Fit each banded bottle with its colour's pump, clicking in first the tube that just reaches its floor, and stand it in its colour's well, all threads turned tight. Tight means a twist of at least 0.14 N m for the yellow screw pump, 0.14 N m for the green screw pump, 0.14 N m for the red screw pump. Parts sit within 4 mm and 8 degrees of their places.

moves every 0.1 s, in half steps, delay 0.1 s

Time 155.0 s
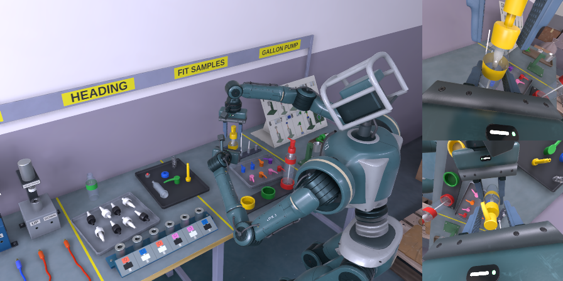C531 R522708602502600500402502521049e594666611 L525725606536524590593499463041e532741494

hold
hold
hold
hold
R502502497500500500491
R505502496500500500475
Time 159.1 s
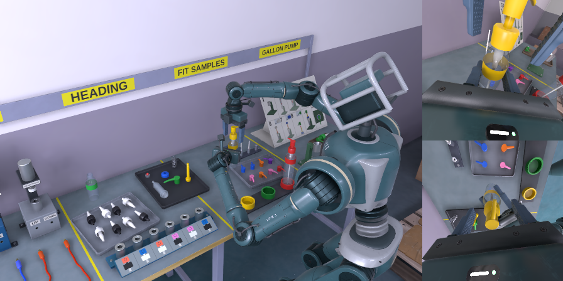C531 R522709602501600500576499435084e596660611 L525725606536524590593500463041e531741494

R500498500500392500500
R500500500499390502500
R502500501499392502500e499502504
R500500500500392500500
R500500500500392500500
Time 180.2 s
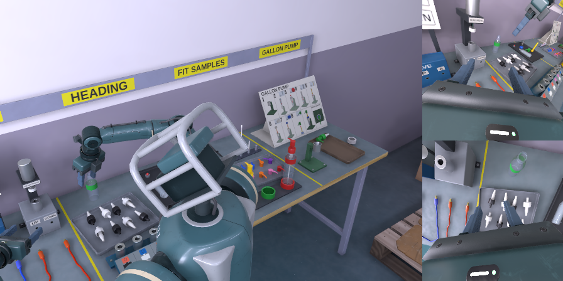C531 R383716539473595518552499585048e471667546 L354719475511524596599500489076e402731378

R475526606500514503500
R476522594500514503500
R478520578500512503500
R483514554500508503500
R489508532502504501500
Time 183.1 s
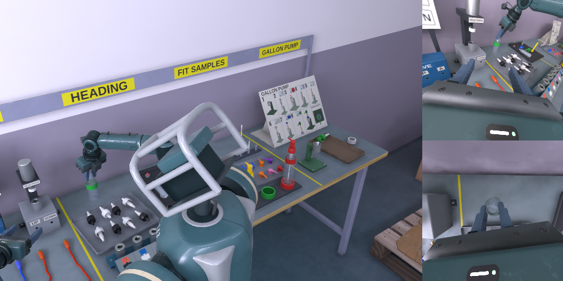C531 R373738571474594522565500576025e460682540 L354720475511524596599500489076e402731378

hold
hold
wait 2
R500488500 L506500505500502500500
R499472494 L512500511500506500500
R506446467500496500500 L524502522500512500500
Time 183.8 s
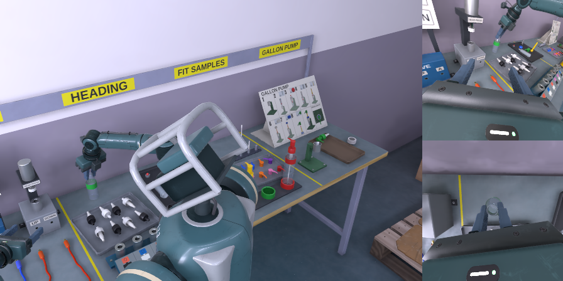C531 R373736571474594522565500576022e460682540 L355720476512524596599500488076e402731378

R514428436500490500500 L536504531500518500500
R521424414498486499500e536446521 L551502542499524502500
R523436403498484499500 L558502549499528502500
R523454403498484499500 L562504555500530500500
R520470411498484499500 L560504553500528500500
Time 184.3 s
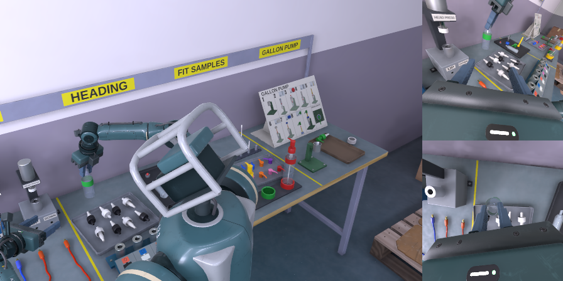C531 R377719551472594519556500583022e467670544 L367720487532525592594500467076e402730386

R518484414498482499500 L552504545500524500500
R517492419500482500500 L540502534500520500500
R518500424500482500500 L526502522500514500500
R517502426498482499500e500490497 L517500515500508500500
R516502427498484499500 L508500506
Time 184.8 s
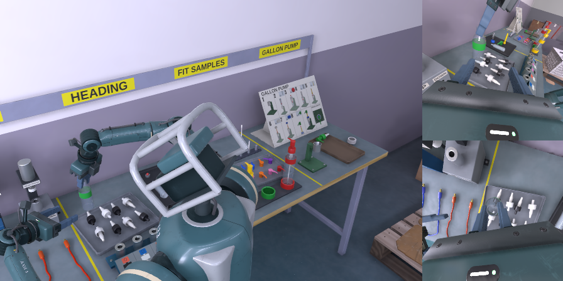C531 R382716528469594514541500591022e470667545 L379721496549524584586500450076e401727397

R514498429500484500500
R513494435500484500500
R512490447500488500500
R507490463500492500500
R504492478500494500500
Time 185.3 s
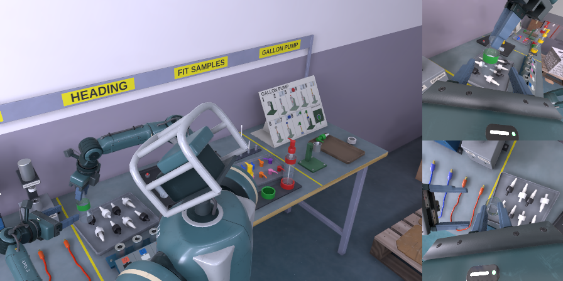C531 R385714511467594510529500596022e468665544 L379721497549524583586500449076e401727398

R503496490
hold
hold
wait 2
L504504508500500500494
L510506517
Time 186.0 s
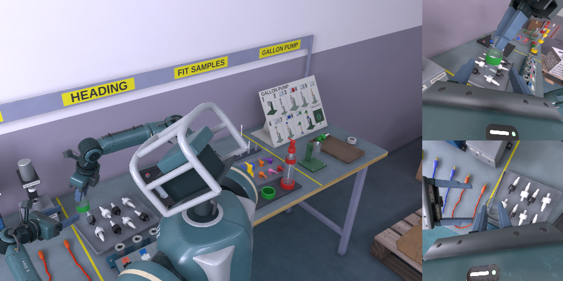C531 R386714509467594509527500596022e468664543 L379721497549524584586500449076e401727398

L521512532
L528518543
L532520548
L529518546500500500483
L523516539
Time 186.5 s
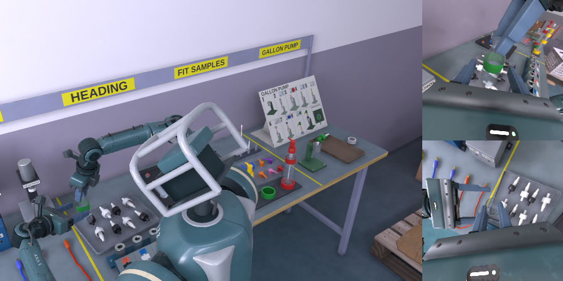C531 R386714509467594509527500596022e468665543 L386725507550524583586500449065e404728403

L516510529
L509506514
L504502505
hold
L500500500500500500460
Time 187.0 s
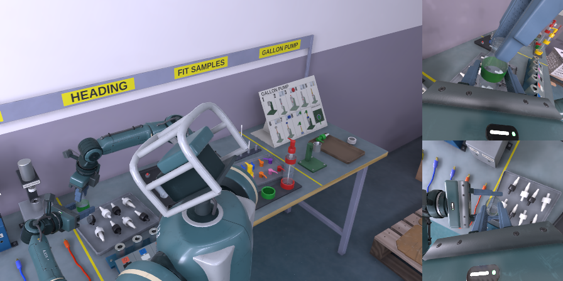C531 R386714509467594509527500596022e468665543 L389727512550524583586500449053e406728408

L500500500500500500460
L500500500500500500460
L500500500500500500490
L500500500500500500490
L500500500500500500490
L500500500500500500490
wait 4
R500500500500500500518
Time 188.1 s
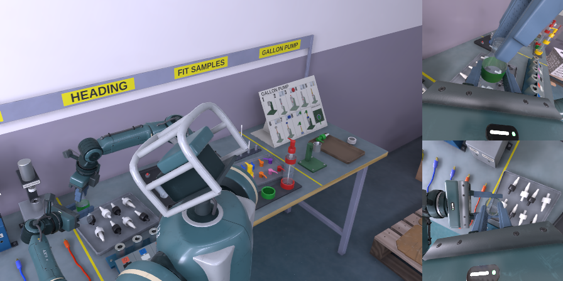C531 R386714509467594509527500596022e468665543 L390727512550524583586500449043e406728408

hold
hold
hold
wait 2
R500498500
R503494500 L499502502
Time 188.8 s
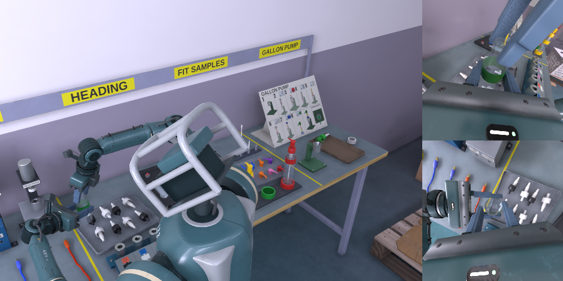C531 R386714509467594509527500596040e468665543 L390727512550524583586500449042e406728408

R507482497 L499510502500498500500
R512466497 L496520502500494500500
R516450495e513472499 L492530501500492500500
R522440494e516466499 L487532498500490500500e513522492
R524438495 L479522482500484500500e511526478
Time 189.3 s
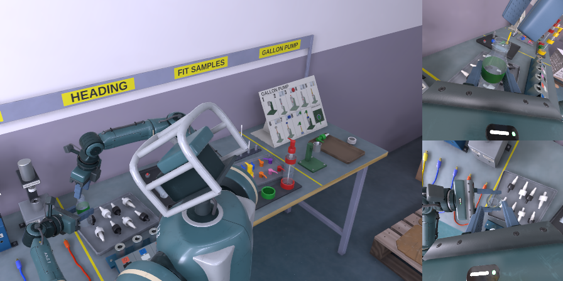C531 R388706508467594509527500596040e470661543 L389731513547524585588500452042e407730407

R518448496 L473502463500482500500e503526455
R511464495 L465472443500480500500e494520436
L458444422498476499500e489512423
L456424411500476500500
L457420409500478500500
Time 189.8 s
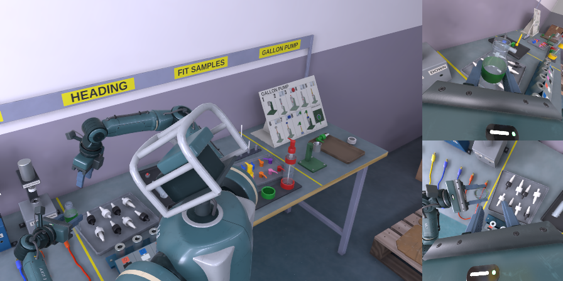C531 R392695507467594509527500596040e472655543 L380728500530525592595500469042e407736393

L462430420501480498500
L471452442503482500500
R502500501 L480476463502486501500
L487490481500490500500
L493498493
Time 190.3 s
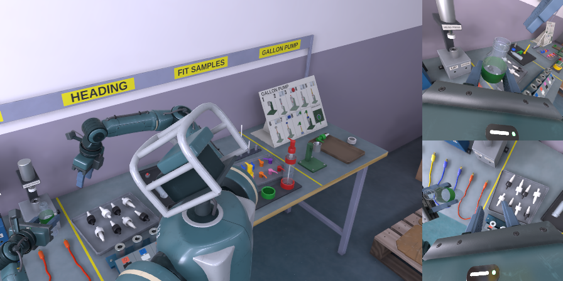C531 R392695507467594509527500596040e472656543 L371713482513524596599500486042e404734377

L497500498500498500500
hold
hold
B500499500
B499498499
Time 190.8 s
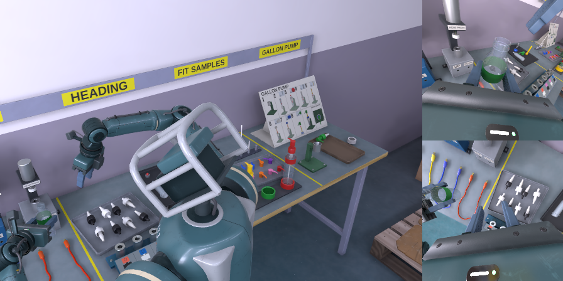C531 R392695507467594509527500596040e472655543 L369712481510524596599500490042e404734376

R500500500 B498495497
B498492495
B497490494
B496487493
L500500500 B495485492
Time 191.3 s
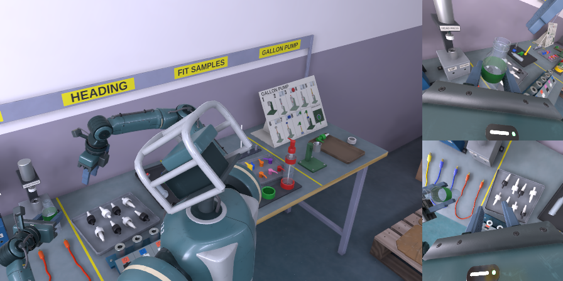C531 R396695511467594509528500596040e476655546 L372712485511524596599500489042e406734380

B494482491
B494480489
B493478488
B492476487
B491474486
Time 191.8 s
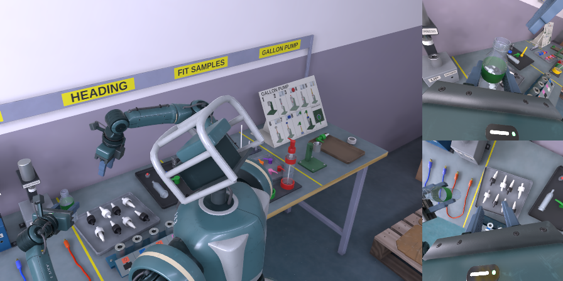C531 R408695524468594511532500595040e488655554 L383712499515524596599500484042e412734391

B491472484
B490471483
B490469483
B489467482
B489466481
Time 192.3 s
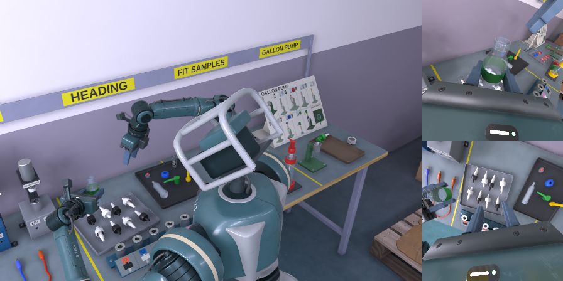C531 R426695542469594513538500592040e508655566 L400712518521524595598500478042e421734408

B488466481
B488464481
B488463480
B488463479
B487462478
